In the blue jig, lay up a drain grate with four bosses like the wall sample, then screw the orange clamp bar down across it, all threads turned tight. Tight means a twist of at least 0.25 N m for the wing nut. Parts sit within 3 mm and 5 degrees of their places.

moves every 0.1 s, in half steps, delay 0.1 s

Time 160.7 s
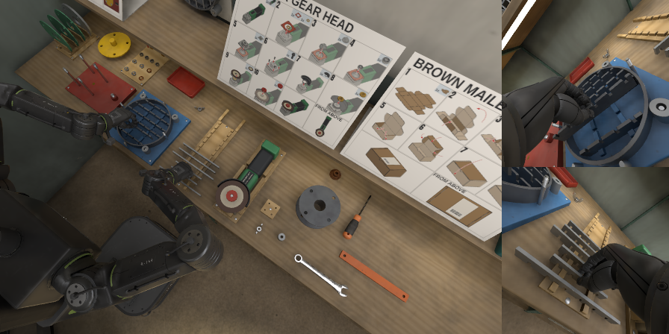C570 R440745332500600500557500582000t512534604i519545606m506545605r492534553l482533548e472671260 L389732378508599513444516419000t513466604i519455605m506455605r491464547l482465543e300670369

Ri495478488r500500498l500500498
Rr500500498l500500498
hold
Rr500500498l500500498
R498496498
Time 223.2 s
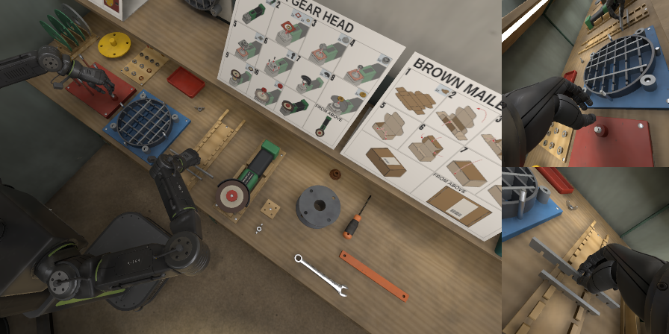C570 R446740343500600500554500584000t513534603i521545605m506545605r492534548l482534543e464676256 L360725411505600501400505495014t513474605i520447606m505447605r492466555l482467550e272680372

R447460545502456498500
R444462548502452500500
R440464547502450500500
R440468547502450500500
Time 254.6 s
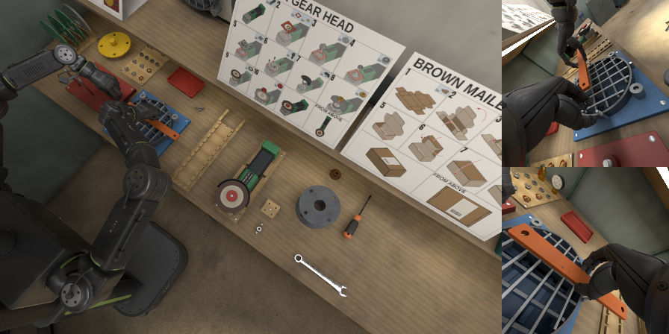C570 R406726382502600498557500582022t512522604i519557605m506557605r491536547l482535543e436667299 L367725407510599494406511534016t512476605i520447605m505447605r492467556l482467550e290684368

R431504531 L400480564503454507500
R460500517 L400480564503454507500
L407482559503456507500e466490485
L419484551503462505500
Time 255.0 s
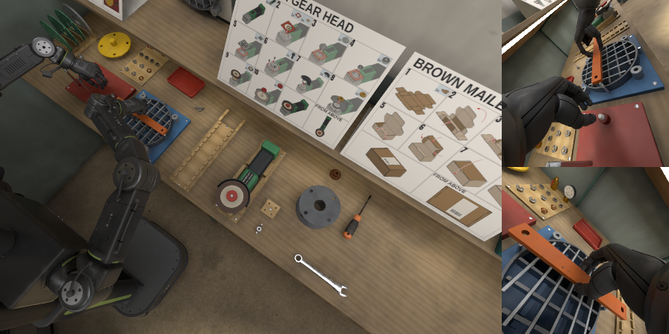C570 R395727387502600499557500582022t512522604i519557605m506557605r491536547l482535543e426674306 L351723418508600497401508509014t513474605i520447605m505447605r492467556l482467550e281684365

L440488537503472505500
L464492519
L484494507
hold
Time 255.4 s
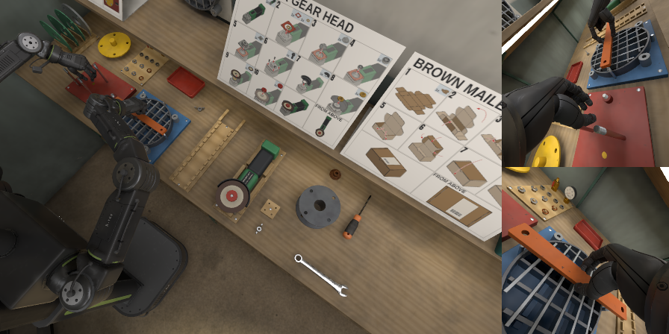C570 R395727387502600499557500582022t512522604i519557605m506557605r491536547l482535543e425675306 L342721424506600499400506494014t513474605i520447605m505447605r492467556l482467550e277682363

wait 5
L501496494
hold
hold
hold
R502504498500502502500
R502512498
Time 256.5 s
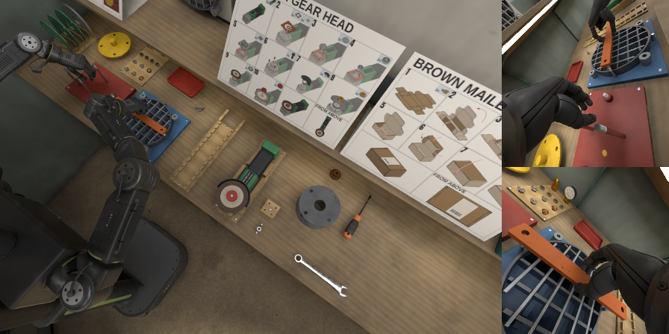C570 R395727387502600499557500582022t512522604i519557605m506557605r491536547l482535543e425675306 L342721424506600500400505494014t513474605i520447605m505447605r492467556l482467550e277682363

hold
R500504498
R500498498
hold
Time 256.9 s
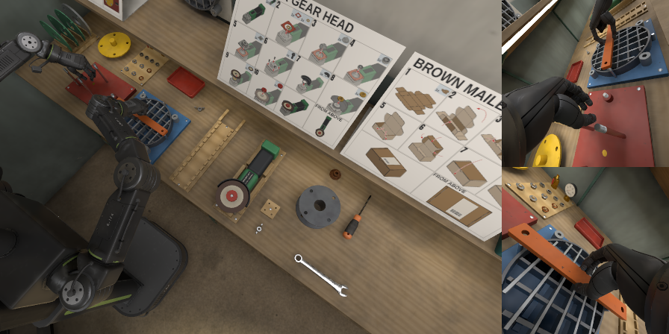C570 R395730388501600499558501581022t512522604i519557605m506557605r491536547l482535543e425676306 L342721424506600500400505494014t513474605i520447605m505447605r492467556l482467550e277682363

hold
R501500496
R501504496
R499510496
R498510498
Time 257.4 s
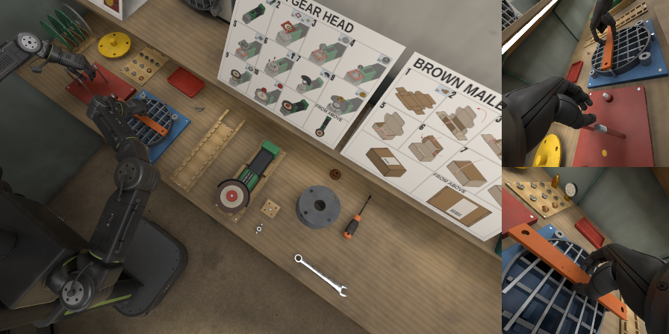C570 R395730388501600499558501582022t512522604i519557605m506557605r491536547l482535543e425677306 L342721424506600500400506494014t513474605i520447605m505447605r492467556l482467550e276682363

R498506498
hold
R501498496
hold
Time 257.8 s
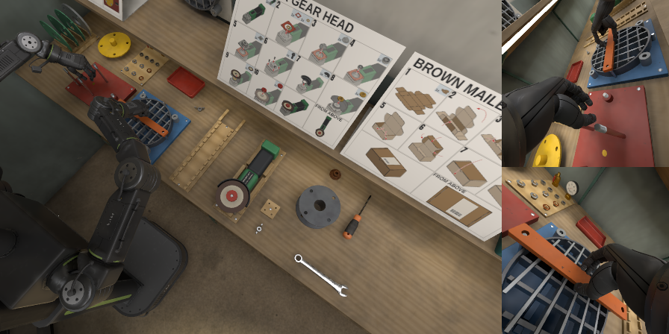C570 R395732388501600499558501581022t512522604i519557605m506557605r491536547l482535543e425678307 L342721424506600500400505494014t513474605i520447605m505447605r492467556l482467550e276682363

hold
R501494496
R501496496
R501502496
R501512496
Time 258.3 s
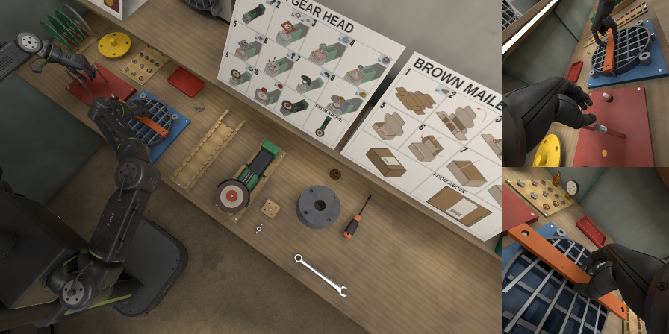C570 R395732388501600499558501581022t512522604i519557605m506557605r491536547l482535543e425678307 L342721424506600500400506494014t513474605i520447605m505447605r492467556l482467550e276682363

R501518496e497524507
R499522496e499532506
hold
R501506496
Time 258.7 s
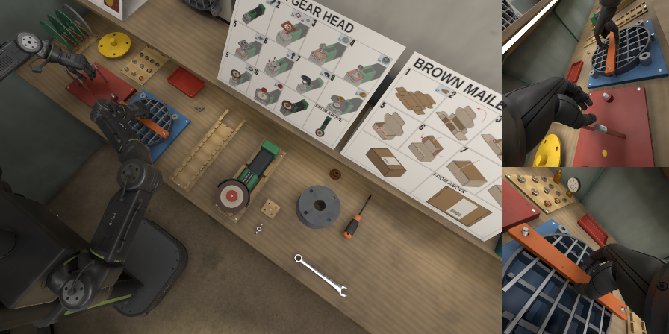C570 R395736388501600499558501581022t512522604i519557605m506557605r491536547l482535543e425681307 L342721424506600500400506494014t513474605i520447605m505447605r492467556l482467550e277682363

R501500496500500498500
R501496496
hold
hold
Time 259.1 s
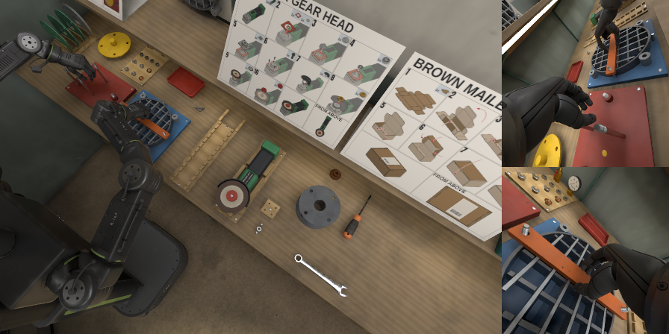C570 R395737388501600499558500581022t512522604i519557605m506557605r491536547l482535543e426683307 L342721424506600500400506494014t513474605i520447605m505447605r492467556l482467550e276682363

R501498496 L524500490500486500500t500505500i500495500m500495500
R501504496t502521493i499489496m499490496 L548504485500474500500t500507500i500493500m500493500
Rt501507498i500496499m499497499 L569510479500462502500
Rt500499500i500501500m500501500 L580516477500456502500
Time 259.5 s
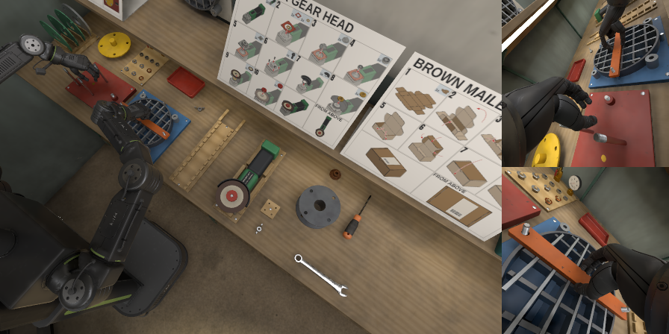C570 R395738388502600498558500581023t512522604i519557605m505557605r491536547l482535543e425683307 L346721423505600500401505486025t513479605i520442605m505442605r492467556l482467550e276682363

Rt500499500i500501500 L584520478500454500500
Rt500499500i500502500m501502500 L584520478502454500500
Rt500498500i500502500m500502500 L580520479502456500500
Rt500493500i500505500m500505500r500499501l500499501 L571518479502462500500e534480513
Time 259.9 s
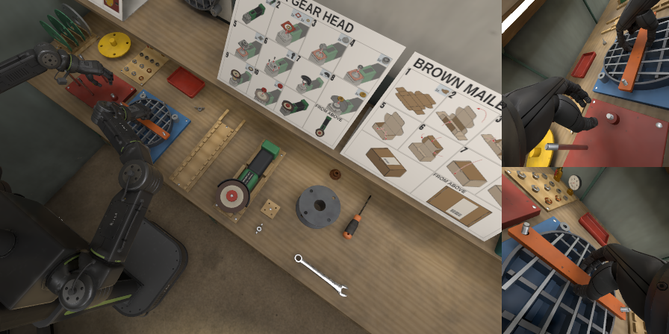C570 R395738388502600499558500581028t512519604i520559605m506560605r491536547l482535543e425683307 L358725420503600501408503462028t513481605i520440606m505440605r492467556l482467550e279681364

Rt500493500i500506500m500506500r500500503l500500502 L550512483500474498500
Ri500504500m500504500r500498505l500499503
Rt500498500r500499503l501498505 L509500494500494498500
R499494496t500505500i500498500m499497500r500499505l501498505
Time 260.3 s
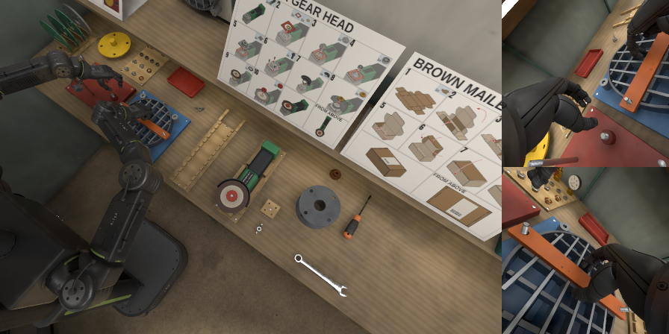C570 R395738388502600499558500581040t512513604i520565605m506565605r491535551l481534545e425683307 L366727418503600501414504449028t513481605i520440606m505440605r492467556l482467550e282678365

R501478494t500506500i500496500m499495500
R506462489500498500500i500496500
R522458470500488500500t501503500i500499500m500499500
R541464447500478500500t501515497i499494499m500494498r500500499l500500499e575460458
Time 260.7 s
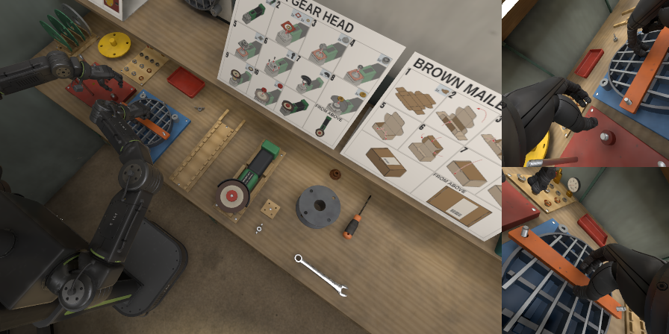C570 R395734387502600499557500582031t512518604i520561605m505561605r491534555l482533550e426682307 L366727419504600502414504449028t513481605i520440606m505440605r492467556l482467550e282678365

R560472422500468502500t500502500i500499500m500499500r500500501l500500501e604450435
R576476405500462502500t501511497i500494499m500494499r500500499l500500499e621452413
R582480394500456502500t500493501i501501501m500502501r500500501l500500501e626466398
R583488390500454502500e621484389
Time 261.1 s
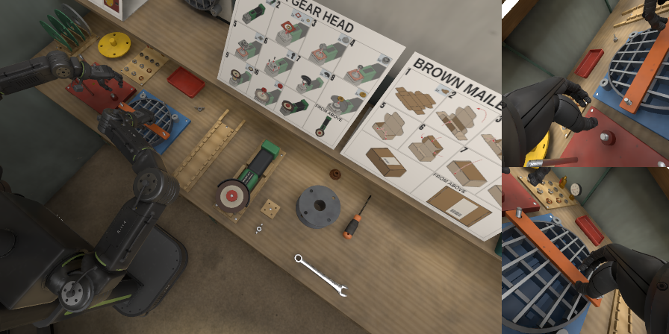C570 R405730376502600500543500590017t513527603i520557604m505557604r491534555l482533549e440675298 L366727418504600502414504449028t513481605i520440606m505440605r492467556l482467550e283678365

R581506389500454502500e614514386
R577522395498458500500
R567534409498464500500
R555534427498470500500
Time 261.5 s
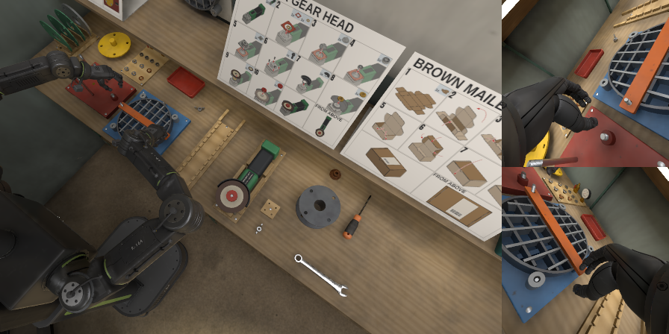C570 R417731359501600500520500598028t513519604i520559605m505560605r491534555l482533550e459674281 L366727418504600502414504449028t513481605i520440606m505440605r492467556l482467550e282678365

R534526452
hold
hold
hold
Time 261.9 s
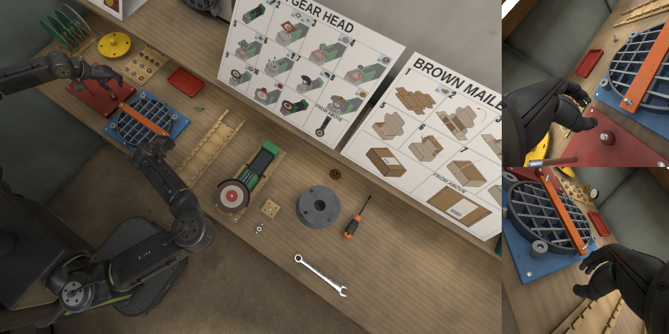C570 R423735352502600500510500600028t513519604i520559605m505560605r491534555l482533550e466678270 L366727418504600502414504449028t513481605i520440606m505440605r492467556l482467550e282678365

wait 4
L500500498
hold
hold
hold
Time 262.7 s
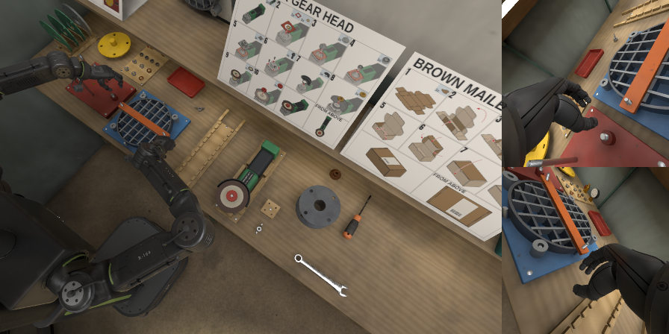C570 R423735352501600499510501600028t513519604i520559605m505560605r491534555l482533550e467678270 L366727419504600502414504449028t513481605i520440606m505440605r492467556l482467550e283678365

L498498498 B501499500
B505493500
L500498498 B514481501
R507500497 B523469501
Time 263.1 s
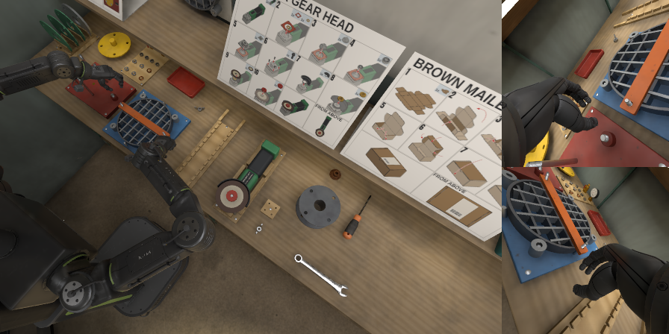C570 R424735352502600499509500600028t513519604i520559605m505560605r491534555l482533550e468678270 L367727419504600502414504449028t513481605i520440606m505440605r492467556l482467550e284679365

B530460501
B533457500
B531459501
B525467501
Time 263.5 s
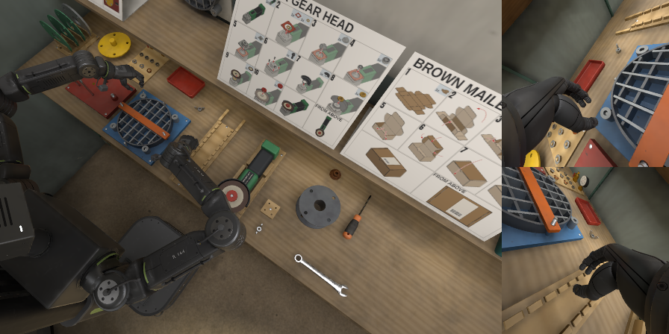C570 R447735353501600499509501600028t513519604i520559605m505560605r491534555l482533550e487678271 L390727420503600502414504449028t513481605i520440606m505440605r492467556l482467550e303678366

B516479500
B507492500
hold
hold
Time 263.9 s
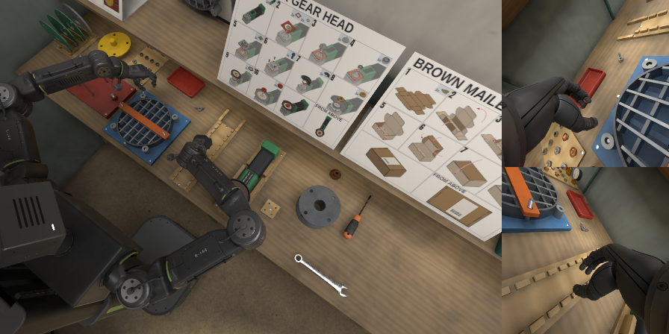C570 R456735354501600500509500600028t513519604i520559605m505560605r491534555l482533550e500678272 L399727420503600502414504449028t513481605i520440606m505440605r492467556l482467550e315679366

hold
hold
hold
hold
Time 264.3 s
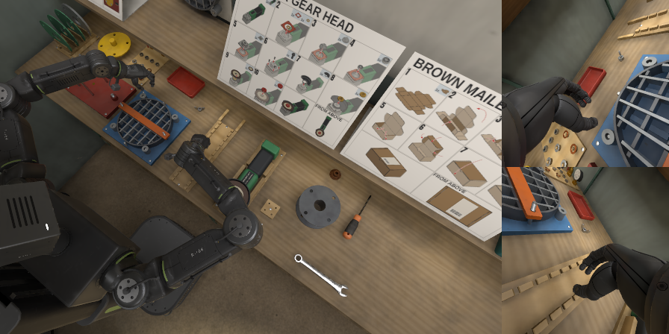C570 R455735354501600499509501600028t513519604i520559605m505560605r491534555l482533550e499678272 L398727420504600502414504448028t513481605i520440606m505440605r492467556l482467550e315679366

hold
hold
hold
R503496494500498500500 L505500497500498500500
R519484475500490500500 L528506491500486500500
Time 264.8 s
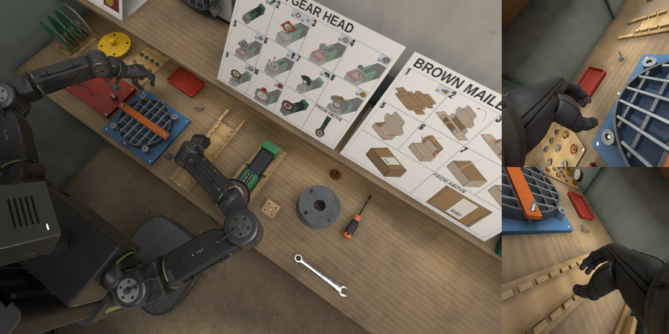C570 R455735354502600499509500600028t513519604i520559605m505560605r491534555l482533550e499678272 L398727420504600502414504448028t513481605i520440606m505440605r492467556l482467550e315679366

R536468450500480500500 L554512484500472500500
R558452424500470500500 L578516478500458502500
R573442406500462502500 L588518474500452502500
R581436396500456502500 L592520475500448502500
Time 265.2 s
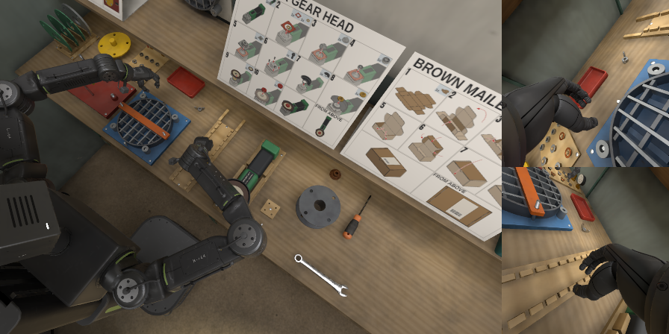C570 R460731348502600499501501600028t513519604i520559605m505560605r491534555l482533550e503677263 L404729419503600501421503439028t513481605i520440606m505440605r492467556l482467550e319677368

R584432392500454502500 L594522476500448500500e604482518
R584434390502452502500 L594522476500448500500e613484514
R587442387500452500500 L594522476500448500500e620490509
R590456383500450502500 L594522476500446500500e626496502
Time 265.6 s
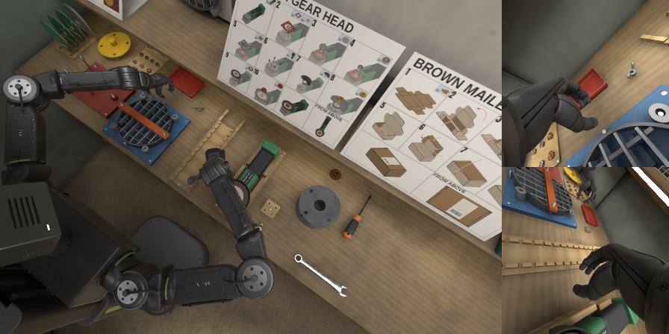C570 R473721332501600500477500597028t513519604i520559606m505560605r491534555l482533550e507677241 L419733415501600501441501419028t513481605i520440606m505440605r492467556l482467550e335674371

R590472381500448502500 L594524476500446500500e631502495
R593484379500446502500 L594524477500448500500
R593492377500446502500 L594522477500448500500
R593500377500448502500 L588522478500450500500
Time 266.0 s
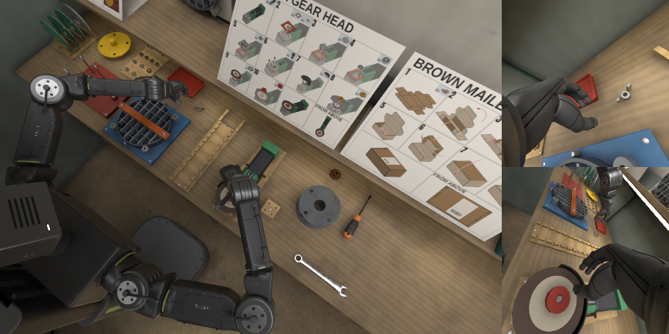C570 R487716314501600500452500588028t513519604i520559606m505560605r491534555l482533550e506682221 L434737412500600500467500406028t513481605i520440606m505440605r492467556l482467550e355674371

R590506381500450502500 L578518478500456500500
R574516400498456500500 L552514484500470500500
R556526421498466500500
R542534441498472500500e492496480 L509502496e518508491
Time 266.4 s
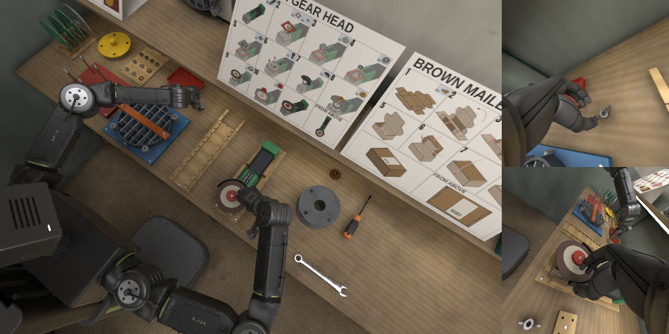C570 R502717296500600501430499572028t513519604i520559606m505560605r491534555l482533550e503686210 L447740409499600500491500400028t513481605i520440606m505440605r492467556l482467550e373677367

R536544450498476500500e492484486 Le511502496
R533570455498480500500e494490489
R531596457498484500500e496502491
R525606464498486500500
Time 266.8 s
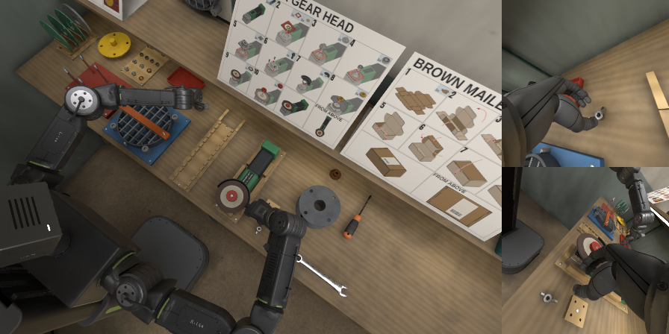C570 R509724287500600501421499561028t513519604i520559606m505560605r491534556l482533550e502685206 L449741408500600500494500400028t513481605i520440606m505440605r492467556l482467550e375678366

R518596471500488500500
R510564482
hold
R499512496
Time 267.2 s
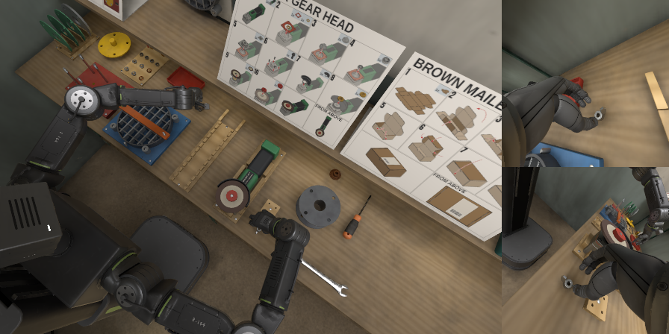C570 R513739282499600500417499555028t513519604i520559606m505560605r491534556l482533550e502687206 L449741408500600500494500400028t513481605i520440606m505440605r492467556l482467550e375678366

hold
hold
hold
hold
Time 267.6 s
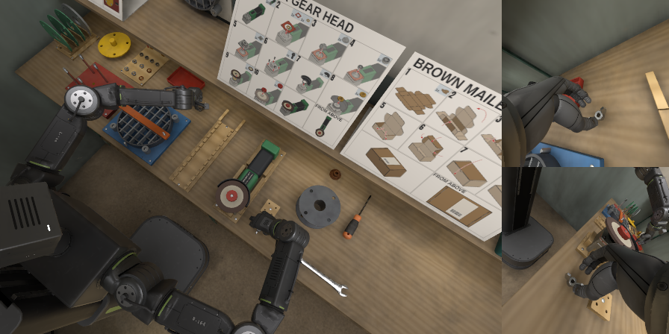C570 R513741282499600500416499555028t513519604i520559606m505560605r491534556l482533550e502687206 L449741408500600500494500400028t513481605i520440606m505440605r492467556l482467550e375678366

hold
R496496501 L496498501
R493496503 L495498503500498500500
hold
R496498501 L496500501
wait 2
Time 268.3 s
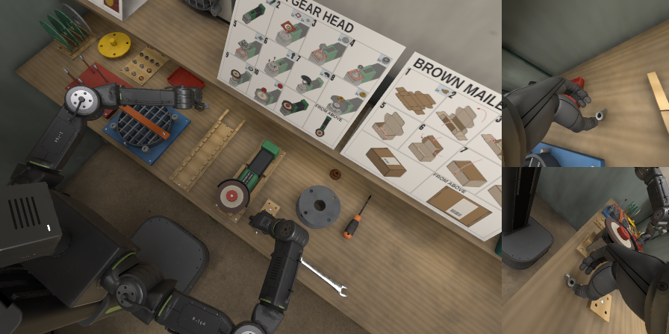C570 R513741282499600500416499555028t513519604i520559606m505560605r491534556l482533550e502687206 L449741409500600500494500400028t513481605i520440606m505440605r492467556l482467550e375678366

hold
R496518499498500498500 L496518497500502498500
R496536497 L497536495
R498548498 L497550495
R498548498 L498548498
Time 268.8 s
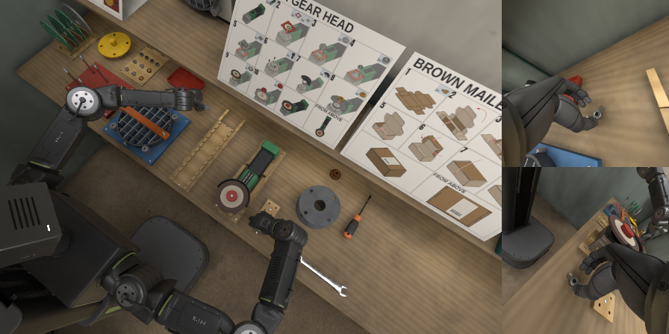C570 R512744282500600500416500555028t513519604i520559606m505560605r491534556l482533550e502687206 L449744409500600500494500400028t513481605i520440606m505440605r492467556l482467550e375679366

R498534498 L498534498
hold
L496506497
Rt500503500i500497500m500498500 L496502499500502500500t500495500i500504500m500503500
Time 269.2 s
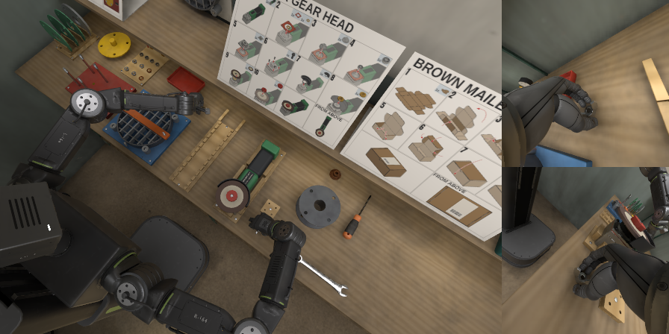C570 R513749282500600500416500555028t513519604i520559605m505560605r491534556l482533550e502688207 L449749408500600500494500400028t513481605i520440606m505440605r492467556l482467550e376683366

Rt500505500i500494500m500496500 Lt500493500i500506500m500505500
Rm500496500 Lt500493500i500506500m500505500
Rt500504500i500494499m500496500 Lt500493499i500506500m500505500
Rt500503500i500494499m500496500 Lt500493499i500506500m500505500
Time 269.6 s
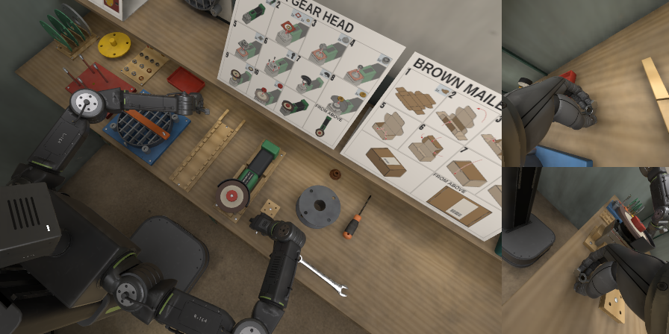C570 R513749282500600500416500555019t513524604i520555606m505556605r491534556l482533550e502688207 L449749408500600500493500400017t513476605i520446606m505445605r492467556l482467550e376683366

Rt500503500i500495500m500496500 Li500506500m500505500
Rt500504500i500496500m500496500 Lt500499500i500501500m500505500
Rt499500500i500501500m500496500 Lt500496499i499504499m500501500
Rm500495500 Lt501491497i499505498m500502498r500500499l500500499
